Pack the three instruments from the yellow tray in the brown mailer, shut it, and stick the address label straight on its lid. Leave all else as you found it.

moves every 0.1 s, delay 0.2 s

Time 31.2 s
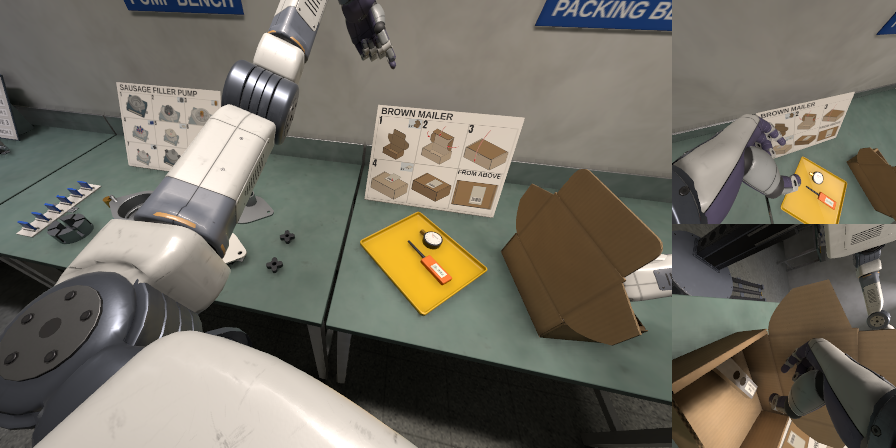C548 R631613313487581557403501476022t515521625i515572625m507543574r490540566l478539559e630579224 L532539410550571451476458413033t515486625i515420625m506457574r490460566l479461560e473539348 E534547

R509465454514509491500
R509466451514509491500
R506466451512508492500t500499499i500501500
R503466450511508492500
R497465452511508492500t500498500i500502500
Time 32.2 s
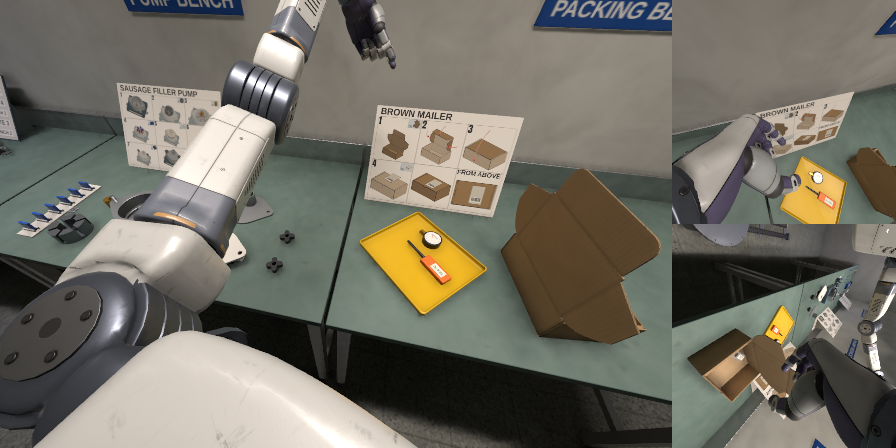C547 R631578273530548582407534514026t515519624i515575625m507543574r490540566l478539559e621545155 L532539410551571452476458413033t515486625i515420625m506457574r490460566l479461560e473539349 E534547

R455501534499502498500t500497500i500503500
R465505534499502500500e532578547
R472506532499503501500t500498500i500502500e526581557
R472507536498503501500t500498500e520570569
R467510542497502501500t500498500i500502500
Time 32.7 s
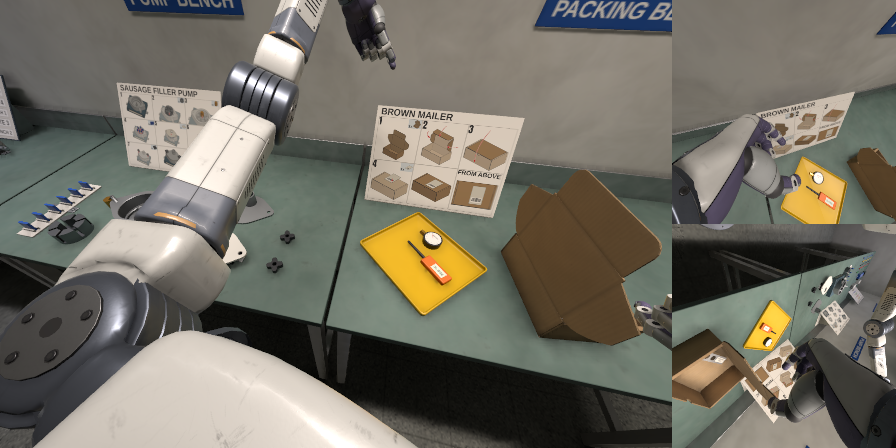C548 R610577284538546580410538521030t515516624i515578625m507544574r490540566l478539559e625555162 L532539410550572451476458413033t515486625i515420625m506457574r490460566l479461560e473540348 E534547

R465513548497502502500t500498500i500502500
R466516551496501502500t500498500i500502500
R468518550496501503500t500498500i500502500
R471519549496501503500t500498500i500502500
R472520549495501504500t500498500i500502500
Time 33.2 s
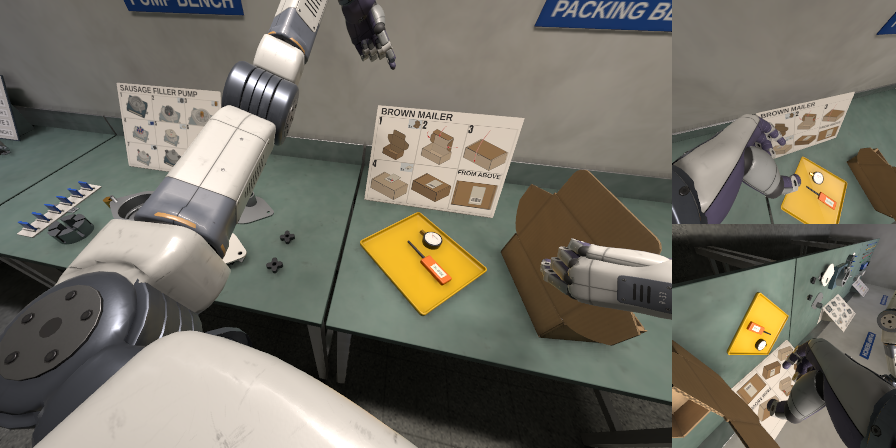C548 R594582306539551576410537522034t515513624i515581625m507544574r490540566l478539559e631582199 L532539410550571451476458413033t515486625i515420625m506457574r490460566l479461560e473540348 E534547

R474522549495501504500t500498500i500502500
R477524550494501505500t500497500i500502500
R479526550494502506500
R481528550494502507500t500497500i500502500
R483530549493502508500i500502500
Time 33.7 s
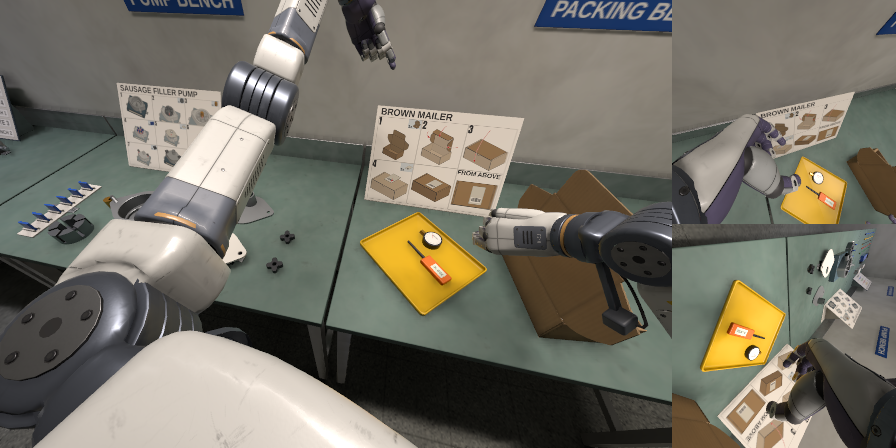C548 R580595333537562569407532521040t515509624i515584625m507544574r490540566l478539559e620592235 L532539410550571452476458413033t515486625i515420625m506457574r490460566l479461560e473540348 E534547

R486533548492502509500t500498500i500503500
R489536547491502510500
R492540543490502512500t500498500i500502500
R496541537490503514500t500498500i500502500
R499537526490504514500t500498500
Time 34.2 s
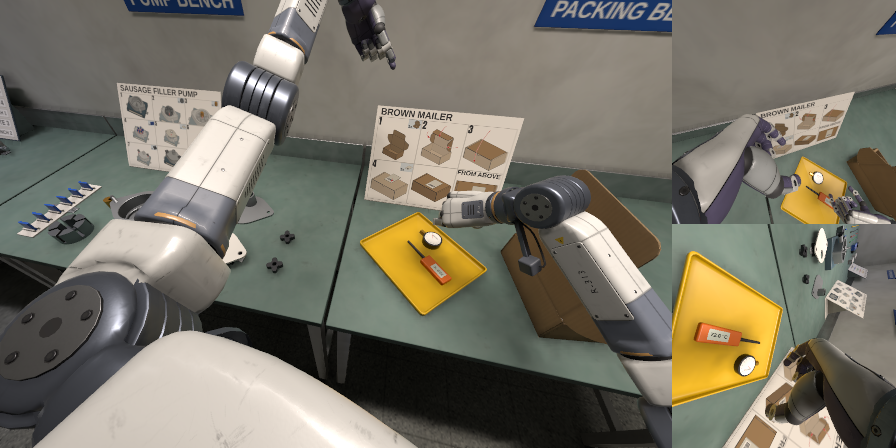C548 R573610354530575559405522520044t515507624i515587625m507544574r490540566l478539559e609594250 L532539410550571452476458413033t515486625i515420625m506457574r490460566l479461560e473540348 E534547

R501531515492504513500
R502519506495502509500
R502510502498501504500
hold
hold
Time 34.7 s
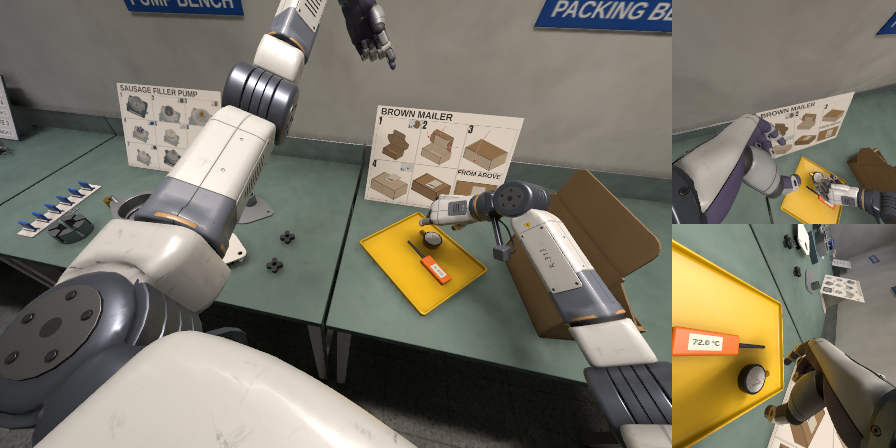C548 R572625363516587547403506523046t515505624i515589625m507544574r490540566l478539559e599595260 L532539410550571452476458413033t515486625i515420625m506457574r490460566l479461560e473540348 E534547

hold
R501511499
R501521499
R500530499
R500528501
R500526500
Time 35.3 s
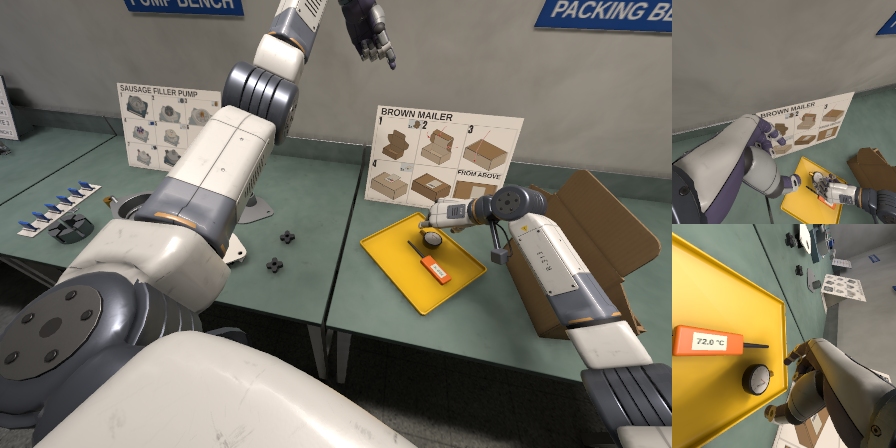C548 R572630363517587547403506523046t515505624i515589625m507544574r490540566l478539559e598598259 L532539410550571451476458413033t515486625i515420625m506457574r490460566l479461560e473540348 E534547

R500519500
R500511500
hold
hold
Rt500506500i500493500
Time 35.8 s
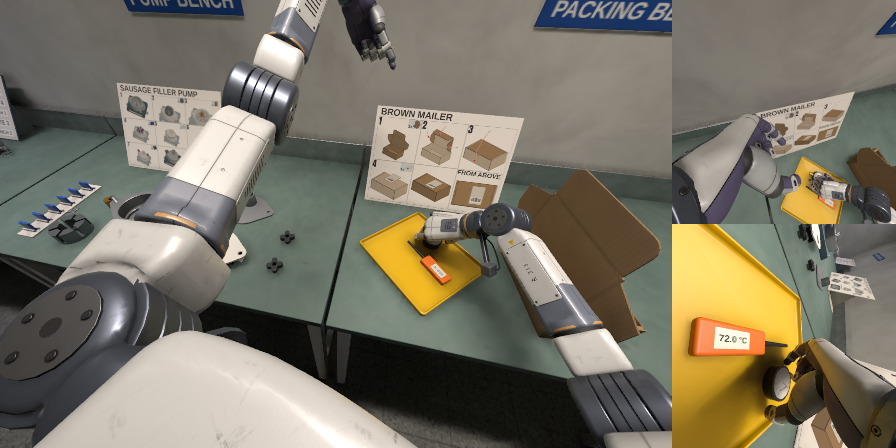C548 R572640363517587547403506523046t515505624i515589625m507544574r490540566l478539559e596600258 L532539410550571451476458413033t515486625i515420625m506457574r490460566l479461560e473540348 E534547

Rt500512500i500487500
Rt500512500i500487500
Rt500510500i500495500
Rt501505499i501493499r500500499
Rt502523496i503475495m500500498r500500497l501500498
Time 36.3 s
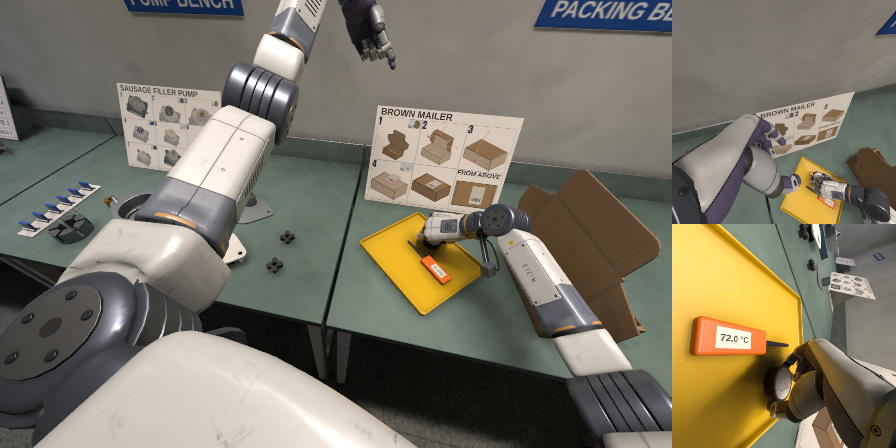C548 R572640363517587547403506523032t515514624i515578625m507544574r490540566l478539559e596601258 L532539410550571451476458413033t515486625i515420625m506457574r490460566l479461560e473540348 E534547

Rt503538488i505459486m500500497
Rt504544485i506457483m500500497r500500497l501500497
R500498499t504546483i504455481m500500497r500500497
R500487499t506545484m500500497r500500497l500500498
R500469500500501499500t506543484i505456482m500500497r500500497l500500498
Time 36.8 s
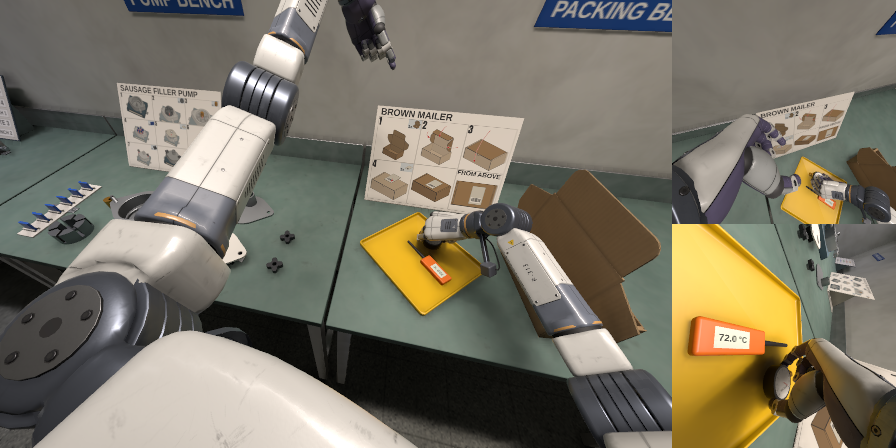C548 R572640363516587547403506523029t514516624i518577625m507544571r490540563l479539557e596600258 L532539410550571452476458413033t515486625i515420625m506457574r490460566l479461560e473540348 E534547

R499454499502503495500t506538487i505459485m500500497r500500497l500500498
R498446497504505491500t505534490i504463488m500500497l500501498
R499442495505505490500t503530492i504466490m500500497r500501497l500501498
R504439495505505492500t501528493i504470492m500500497l500501498
R510440493504504494500t500525495i504473494m500501498
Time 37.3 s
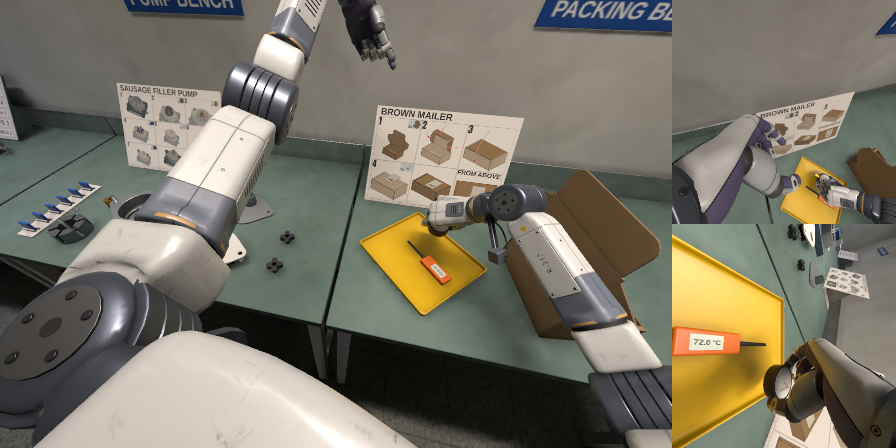C548 R572622362525583549405513527029t517516624i514577625m507544566r490540559l479540553e600596258 L532539410550571451476458413033t515486625i515420625m506457574r490460566l479461560e473540348 E534547

R514441492503504495500t500523495i504474494m500501498r499501499l500501499
R519443491503504497500i504475495m500501499l500501499
R523444490503503498500t500525495i503474494r499501499
R529448488502502499500t501533492i504466490r500502499
R533450488502502499500t502537489i505462487
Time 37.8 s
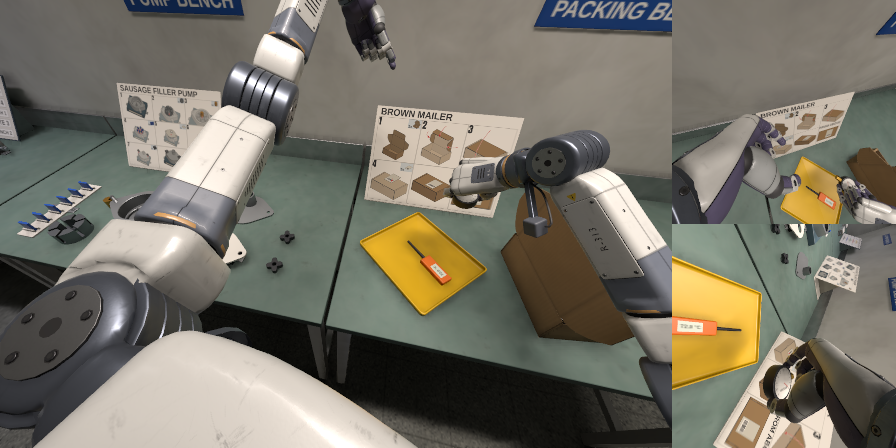C548 R580590358536577552409519536031t516515624i515577625m507545563r490542556l478542551e609581259 L532539410550571451476458413033t515486625i515420625m506457574r490460566l479461560e473540348 E534547

R538453487502502500500
R541456487502502500500i504464488
R545461486t506540488i501460485
R549466485501501501500t508541486i498458483
R553473484501501502500t510542485i500457482
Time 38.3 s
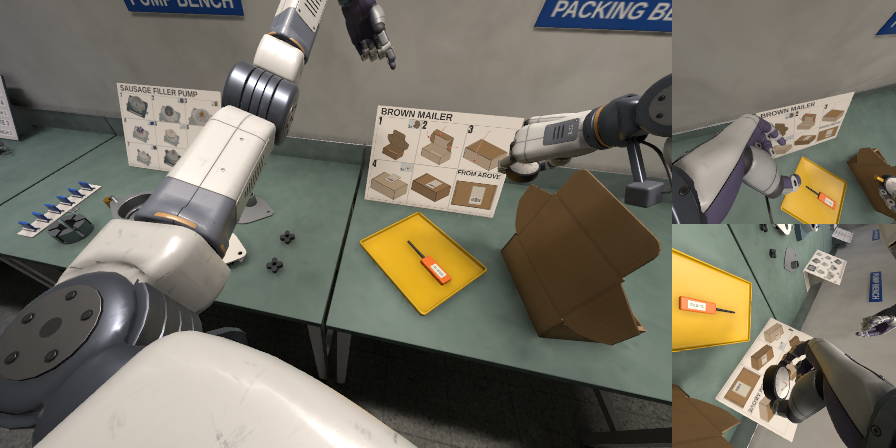C548 R599567352538575554410519539030t511516624i521576626m507545563r490543556l478542551e617570254 L532539410550571451476458413033t515486625i515420625m506457574r490460566l479461560e473540348 E534547

R556480484501501503500t507538488i506462487
R557490484500500504500t504533491i503466489
R558500483500500504500t501531492i505469491
R554515484500499504500t499526495i505474494
R549528485499499504500t498522496i503477495
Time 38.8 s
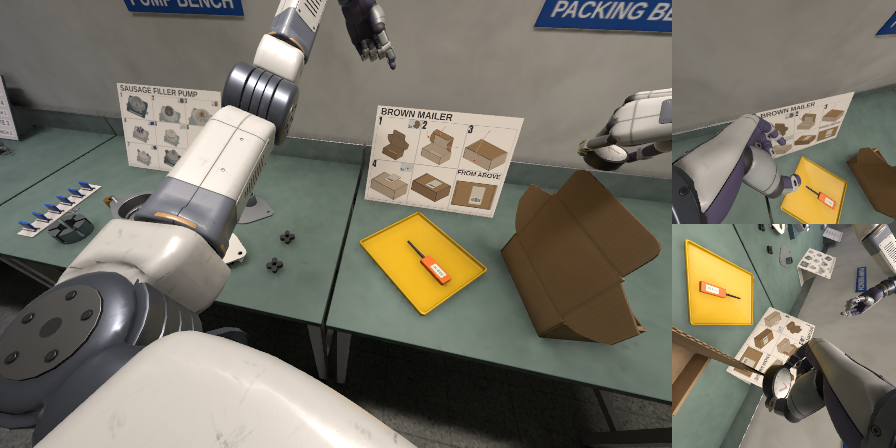C548 R623558345535576554409514539030t519515624i514576625m507545563r490543556l478542551e623564248 L532539410550571452476458413033t515486625i515420625m506457574r490460566l479461560e473540348 E534547

R540542487498498505500t498520496i503479496
R529551490498498505500t499521496
R516558493497497504500t501528494i504473493
R507559495497497503500t502536490i505465489
R499560497497497502500t502539488i505462486e495528496
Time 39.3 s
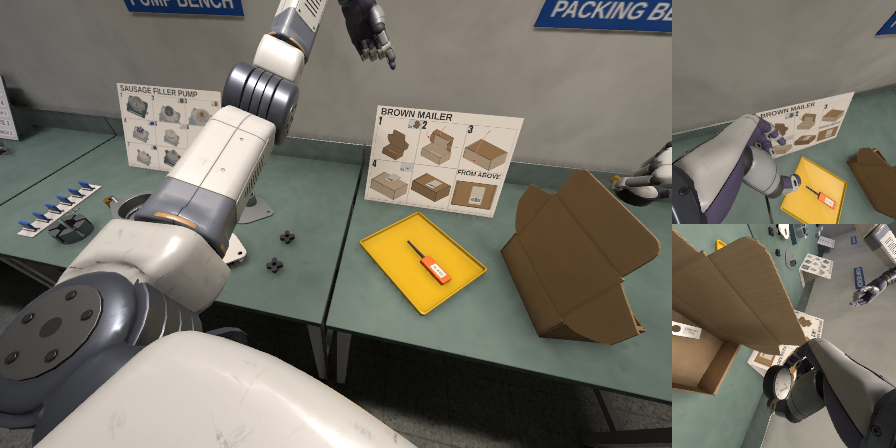C548 R643576338527580554407507536031t516515624i514577625m507545563r490543556l478542551e626569241 L532539410550571452476458413033t515486625i515420625m506457574r490460566l479461560e473540348 E534547

R493561499496496502500i506462486e491529498
R487559501496495502500t503540488i500460485
R486555501495495502500t510543485i495457481
R487547501495495501500t511543485i503457483
R491537501495495500500t509538488i503462486
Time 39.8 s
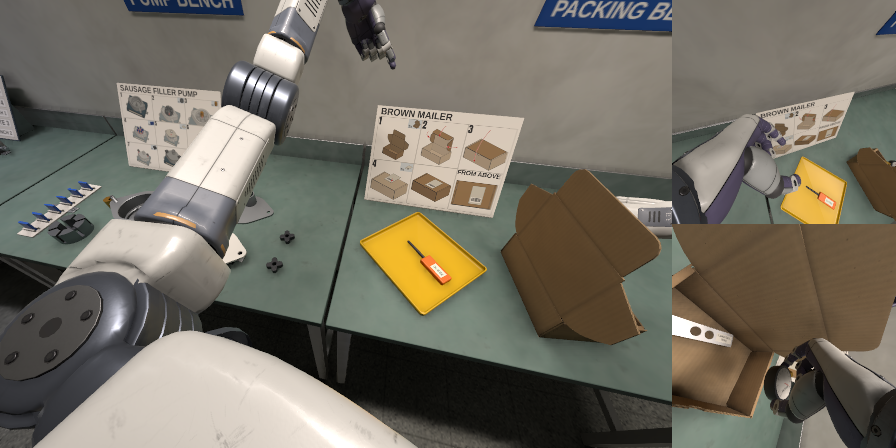C548 R640606337520584550405505529030t512516624i517576625m507545563r490543556l478542551e623582239 L532539410550571451476458413033t515486625i515420625m506457574r490460566l479461560e473540348 E534547

R495520501t506534490i503466489
R498508500t502531492i503470491
Rt500527494i503473493
Rt500525495i502475494
Rt499524495i501476494
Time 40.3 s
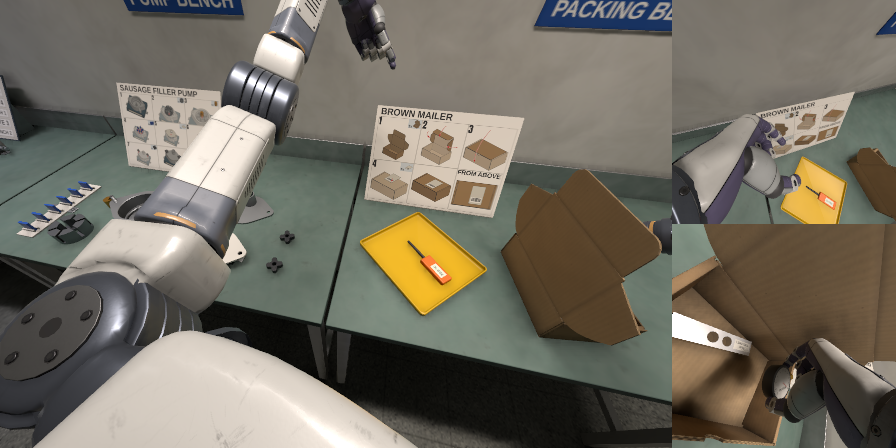C548 R637619337517587547403506524031t519515624i516576625m507545563r490543556l478542551e620586241 L532539410550571451476458413033t515486625i515420625m506457574r490460566l479461560e473540348 E534547

R500505500t499523496i501477495
R500516500t500527494i503475494
R500527500t501531492i505471492
R500533500t501533491i505469491
R500534500t501537490i505465489
R499531500t501538489i505463488
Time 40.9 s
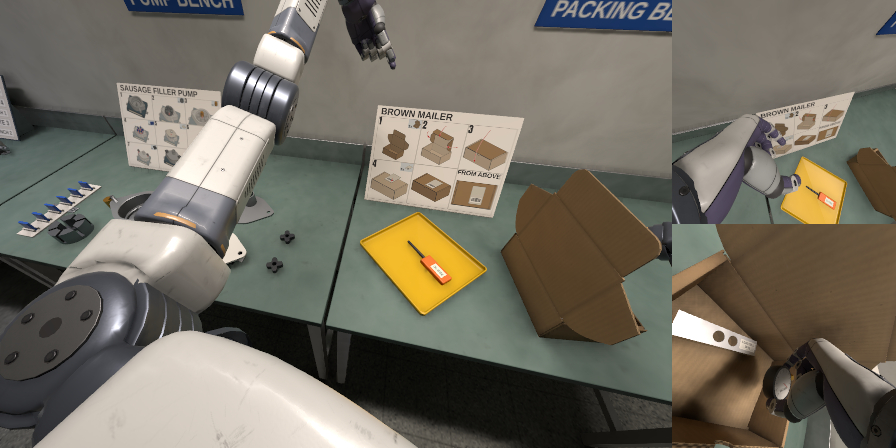C548 R637624337517587547403506524031t517515624i514576625m507545563r490543556l478542551e619588240 L532539410550571451476458413033t515486625i515420625m506457574r490460566l479461560e473540348 E534547

R499525500i506464488
R500520499t501535491i506467490
R500513500t500518497i503482497
R500506500t501500500i498499500
Rt501498500i497502500
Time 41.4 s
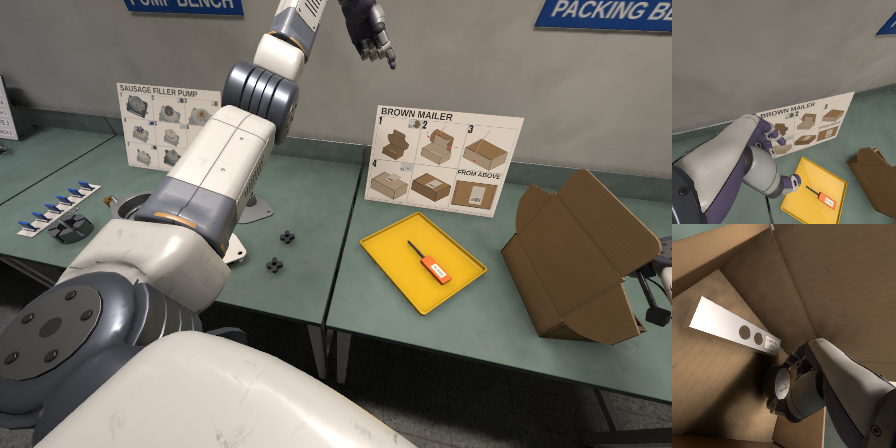C548 R637639337517587547403506524031t516515624i517576626m507545563r490543556l478542551e616593241 L532539410550571451476458413033t515486625i515420625m506457574r490460566l479461560e473540348 E534547

Rt501496500i498504500
R500500500t500493500i499508500m500499503r500499502l500499501
Rt499494500m500499507r500496504l501497503
Rt499498500i501504500m500498507r500499505l501498505
Rt499501500i501500500m500500506r500499503
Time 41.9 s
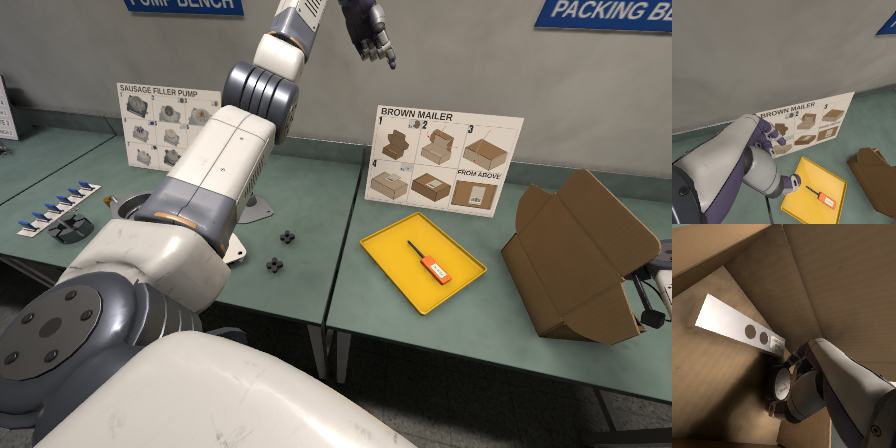C548 R637640337517587547403506524038t517510625i513582626m507545563r490543556l478541551e616593241 L532539410550571451476458413033t515486625i515420625m506457574r490460566l479461560e473540348 E534547

Rm500500505r500501504l500500502
Rr500501503l500500502
Rr500500503
Rt500501500l500500502
hold
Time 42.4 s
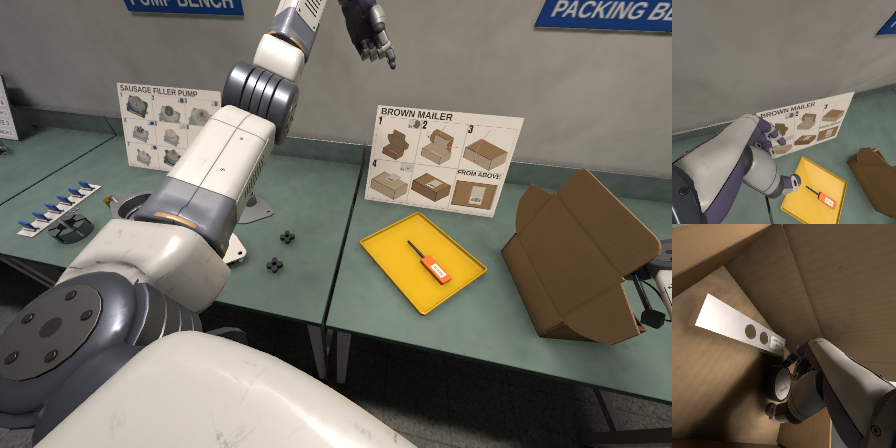C548 R637640337517587547403506524041t515508625i514585626m507543573r490542563l478539556e616593241 L532539410550571451476458413033t515486625i515420625m506457574r490460566l479461560e473540348 E534547

R500498500r500499501l501500502
R500485500r500499501
R500469500r500499501
R501453500r500500501
R501444500
R505442503502499496500
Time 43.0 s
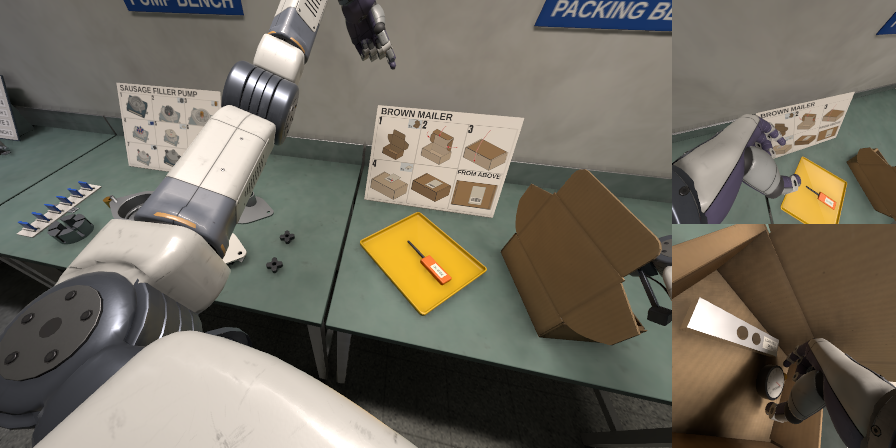C548 R637635337517587547403506524040t515509625i514585626m507543574r490540565l479539559e617591241 L532539410550571451476458413033t515486625i515420625m506457574r490460566l479461560e473540348 E534547

R509442507504498492500e507478505
R513443510504497490500
R513443513503497491500
R512443515501496492500
R510442516501495493500
